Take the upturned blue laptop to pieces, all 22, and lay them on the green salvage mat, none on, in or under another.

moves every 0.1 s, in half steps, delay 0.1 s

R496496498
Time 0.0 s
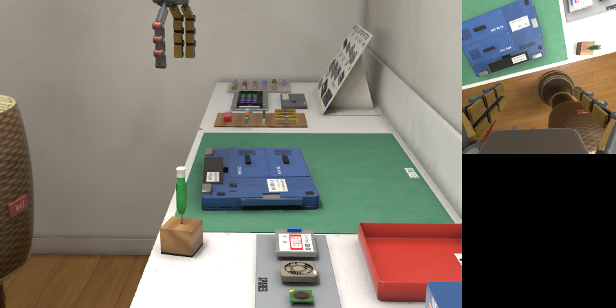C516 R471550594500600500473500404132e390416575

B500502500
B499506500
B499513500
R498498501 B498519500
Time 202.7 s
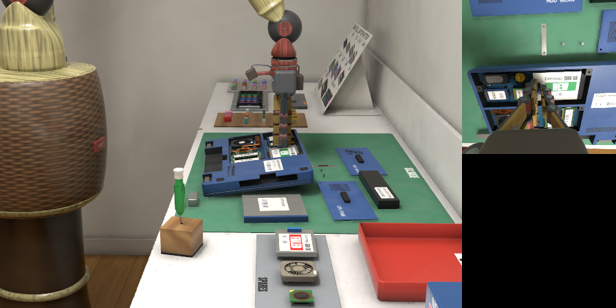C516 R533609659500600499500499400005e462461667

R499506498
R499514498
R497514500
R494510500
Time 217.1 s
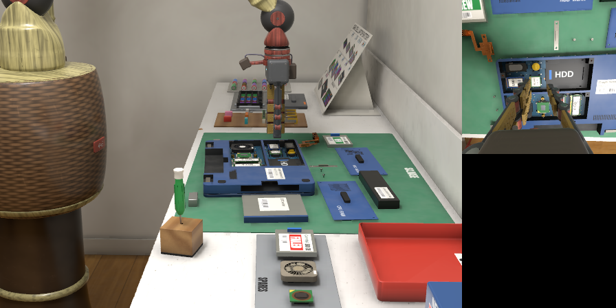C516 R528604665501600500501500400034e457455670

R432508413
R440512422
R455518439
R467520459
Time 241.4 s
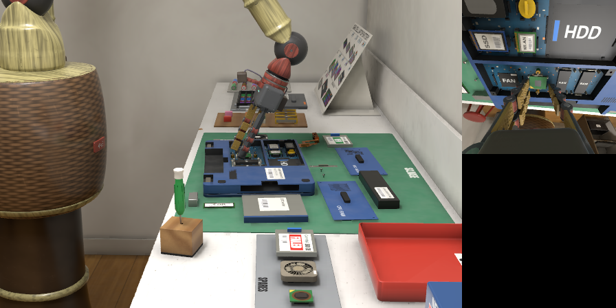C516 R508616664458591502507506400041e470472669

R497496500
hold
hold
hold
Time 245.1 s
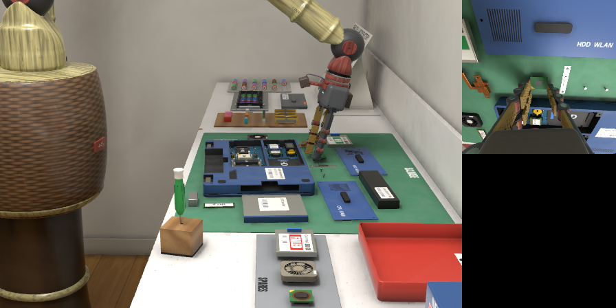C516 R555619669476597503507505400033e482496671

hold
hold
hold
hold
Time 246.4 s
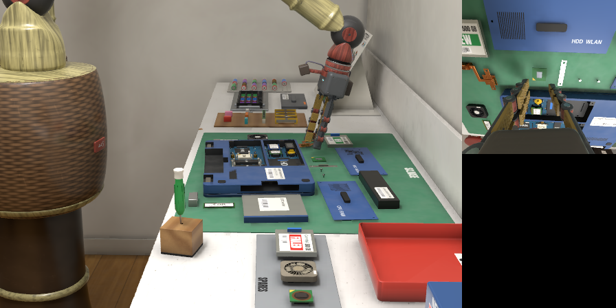C516 R555610668476597503507505400041e480488671

R426476501496508474500
R416496501495508473500
R433516500496506477500
R463522500497504484500
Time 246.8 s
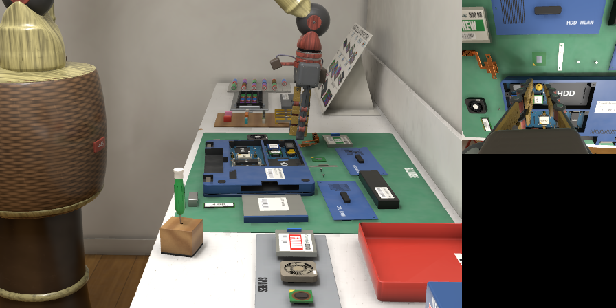C516 R542606669493600501502502400019e468466672

R486516499
hold
R499496498
hold
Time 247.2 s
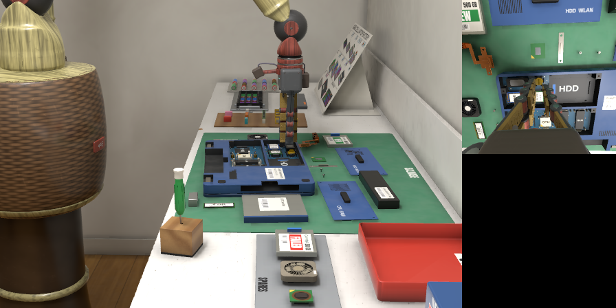C516 R538610669500600500501500400014e464464673

hold
Re516498500
hold
hold
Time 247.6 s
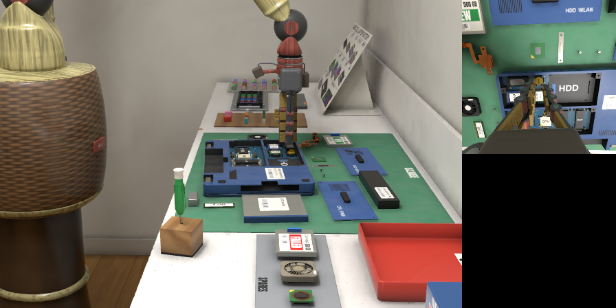C516 R538609669500600500501500400014e465463673

R499510498
R497522500
R497526500
R499518498
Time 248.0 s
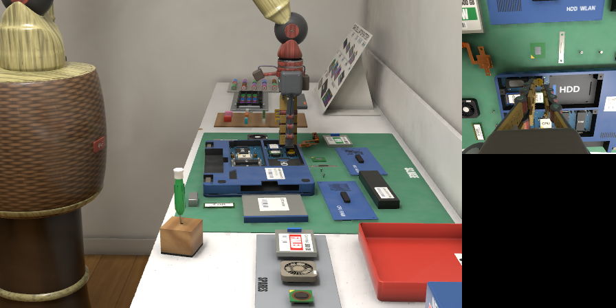C516 R538612669500600500501500400014e466465673

R499510498
R496506498
hold
hold
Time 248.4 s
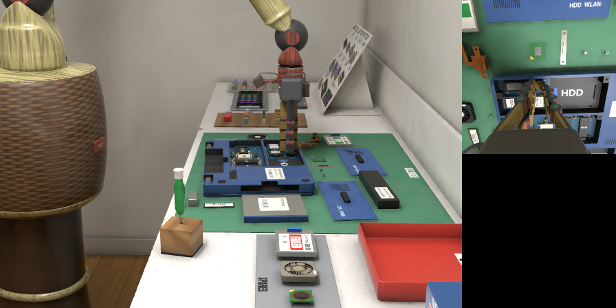C516 R538616669500600500501500400014e467467673

R496498498500502500486
hold
hold
hold
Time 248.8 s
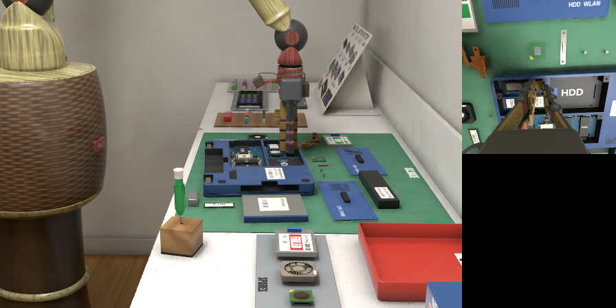C516 R538616669500600500500500400014e467467673

hold
hold
hold
R499492498
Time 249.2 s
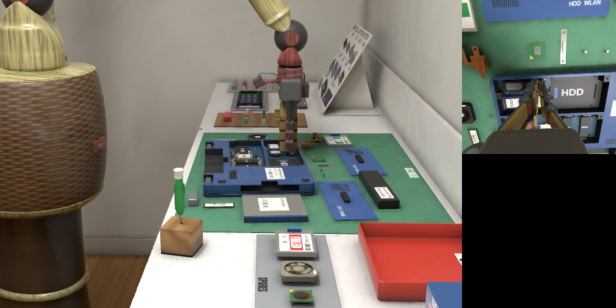C516 R538616669500600500500500400002e467467673

R499486498
R499480498
R497478500
R497482500
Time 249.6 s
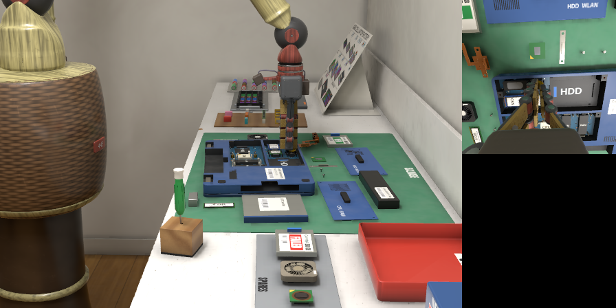C516 R538614669500600500500500400001e467466673

hold
hold
hold
R499488498
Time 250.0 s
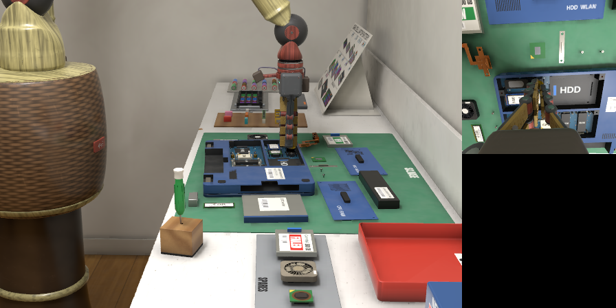C516 R538612669500600500500500400001e466465673

R500478500
R512466505
R529462515
R553468528
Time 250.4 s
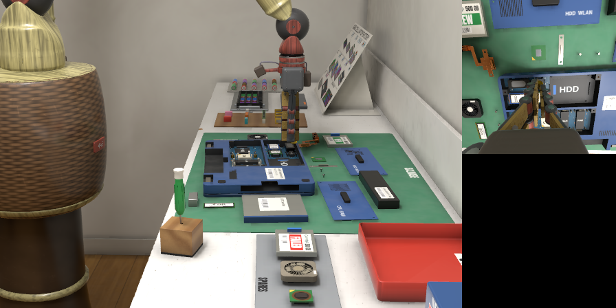C516 R540608670500600500500500400001e465463673

R571482536
R579500540
R578512538
R558526529
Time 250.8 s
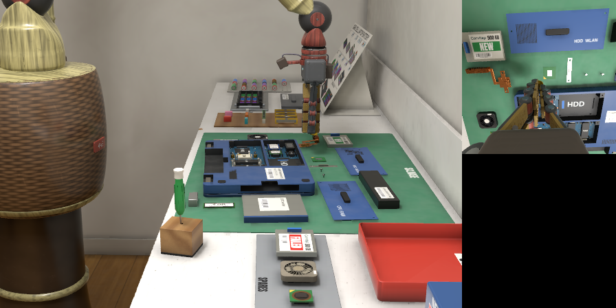C516 R555606678499600500500500400001e471469677

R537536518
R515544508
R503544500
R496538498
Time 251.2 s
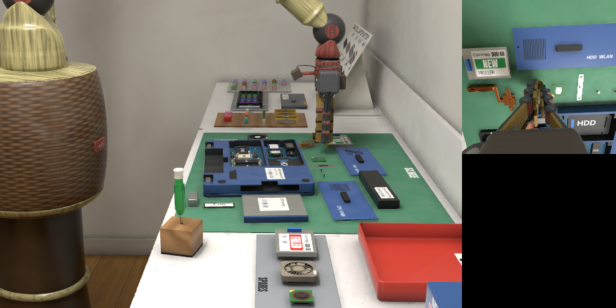C516 R563615681499600500500500400001e477481679

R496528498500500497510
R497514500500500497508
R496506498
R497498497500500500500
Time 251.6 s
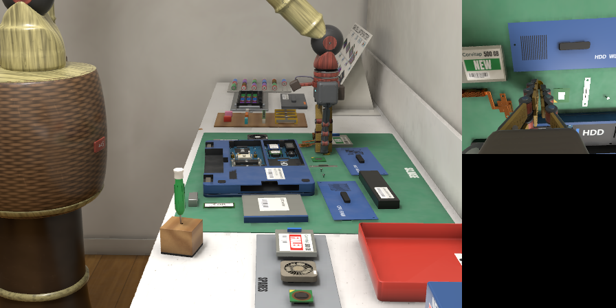C516 R563620681501600500500500400006e478485680

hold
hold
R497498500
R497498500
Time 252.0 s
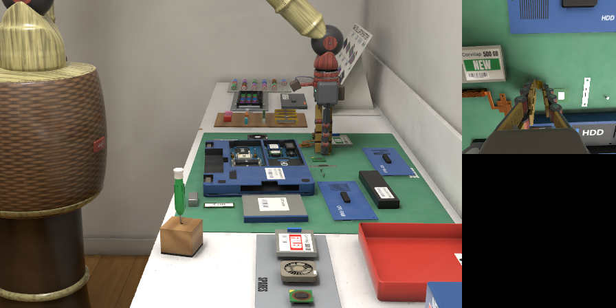C516 R563620681500600500500500400014e478486679

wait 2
R497484500
R497466500
R499446498
R493438498500500503540
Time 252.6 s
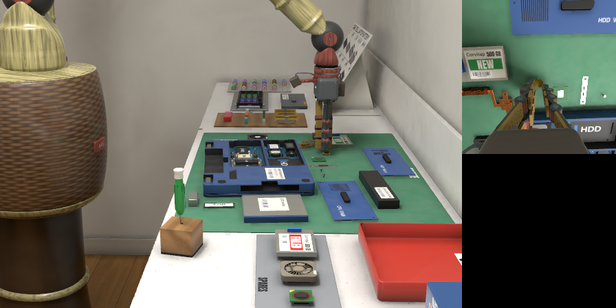C516 R563617681500600500500500400014e477484680

R469436498504500520540
R442442497509498537540
R412464497513498552540
R397488497513496558540
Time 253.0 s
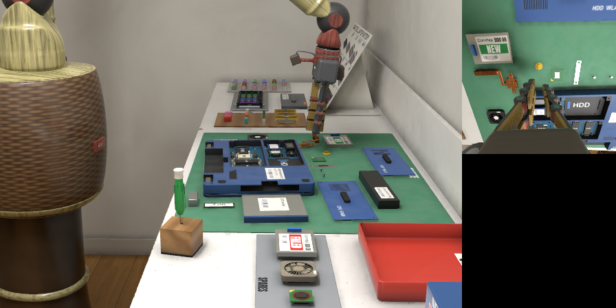C516 R555605681484599504500504400018e476478678

R411512498511496549536
R442522497507496536500
R470518499504498520500
hold
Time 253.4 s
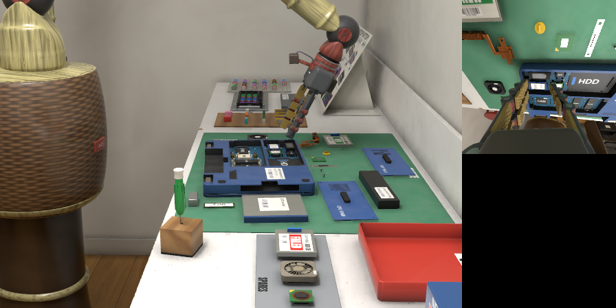C516 R540607681454589509501511401051e480488676

hold
hold
hold
hold
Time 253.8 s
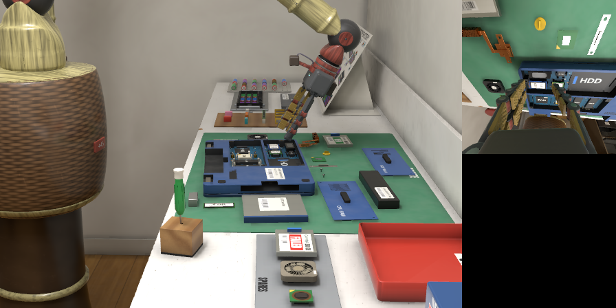C516 R539608681453588510500511401057e481490676

hold
R496498498
hold
hold
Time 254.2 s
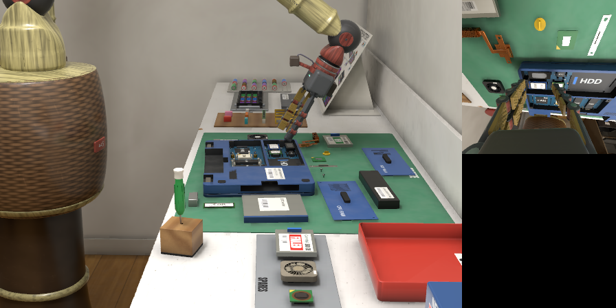C516 R539608681453588510500511401057e481491676

hold
R497510500
R497522500
R496526498
R497520497
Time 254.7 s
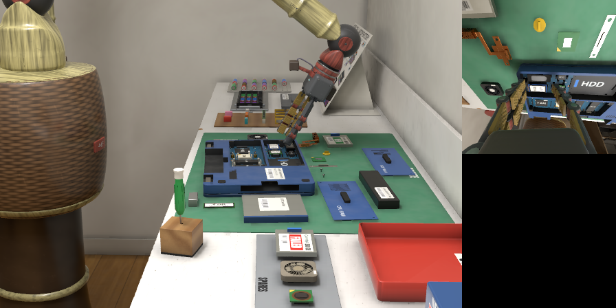C516 R539612681453588510500511401057e482493676

R496512498
R497504500
R497498500
hold
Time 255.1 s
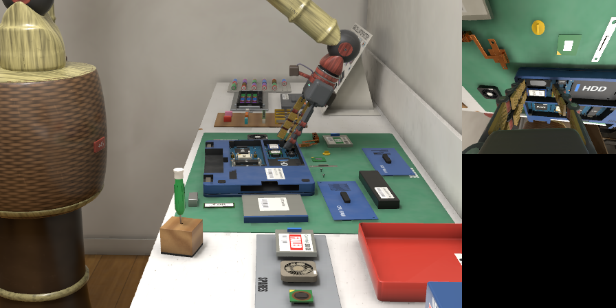C516 R539614681453588509500511401057e482495676

hold
R497498500502500499492
R496498501502500499487
hold
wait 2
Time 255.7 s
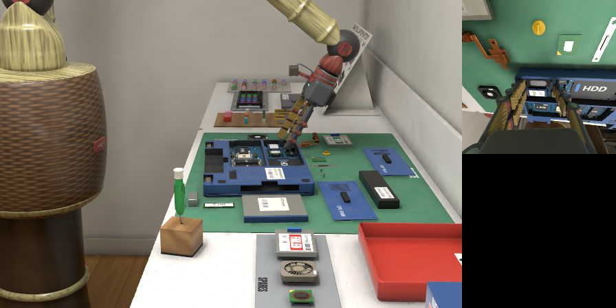C516 R539614681454588510500511401056e482495676

hold
hold
hold
R499496498500500500492
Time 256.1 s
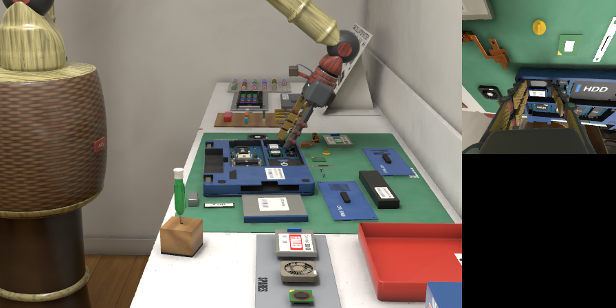C516 R539615681453588510500511401051e482495676

hold
R497492500
R499488498
R499480498
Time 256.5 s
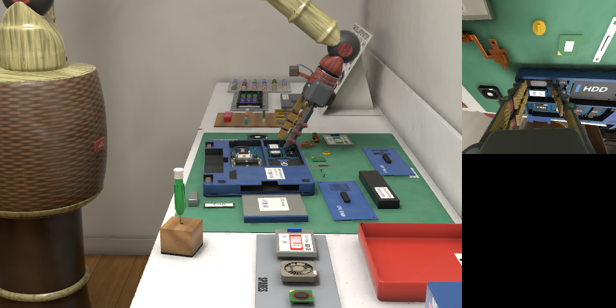C516 R539614681453588510500511401050e482495676

R496476498
R496480498
hold
hold
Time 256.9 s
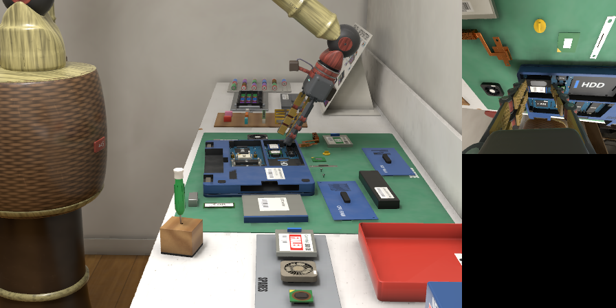C516 R539611681454588510500511401050e482492676

hold
R497490500
R497484500
R497478500
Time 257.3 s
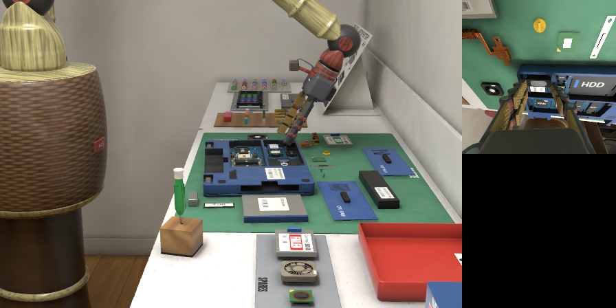C516 R539611681453588510500511401050e482492676

R497476503
R494468524
R489462552
R484466585
